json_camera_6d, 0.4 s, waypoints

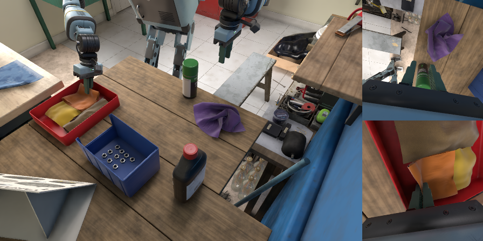R -407 -132 1064, -19 84 51, -57 33 -76, 4. L 159 -233 888, 1 66 75, -60 60 -53, 31. Base. Camera 750, -1 -66 -75
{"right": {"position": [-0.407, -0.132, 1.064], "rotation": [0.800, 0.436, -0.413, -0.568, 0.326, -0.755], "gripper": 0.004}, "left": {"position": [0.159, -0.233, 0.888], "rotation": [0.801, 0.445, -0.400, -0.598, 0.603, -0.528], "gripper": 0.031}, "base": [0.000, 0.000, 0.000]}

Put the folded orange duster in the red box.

{"right": {"position": [-0.407, -0.132, 1.064], "rotation": [0.799, 0.434, -0.415, -0.570, 0.330, -0.753], "gripper": 0.019}, "left": {"position": [0.159, -0.233, 0.889], "rotation": [0.801, 0.445, -0.400, -0.598, 0.603, -0.528], "gripper": 0.031}, "base": [0.000, 0.000, 0.000]}
